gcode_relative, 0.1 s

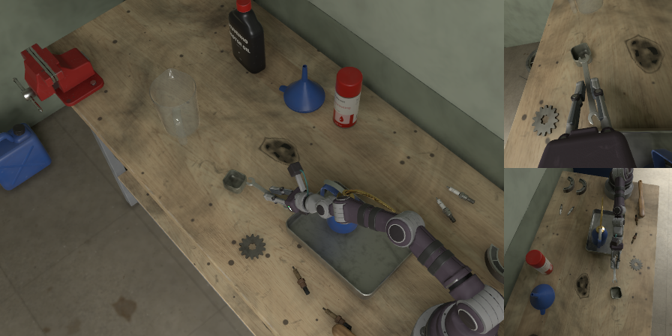R 323 394 66, 47 67 -57, 82 -57 1, 10. Camera -372 310 1278, 53 10 -84, 8 -99 -6

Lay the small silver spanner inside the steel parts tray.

G91 G1 X-11.2 Y-6.6 Z0.5 A0.0 B0.0 C0.0 S0.0
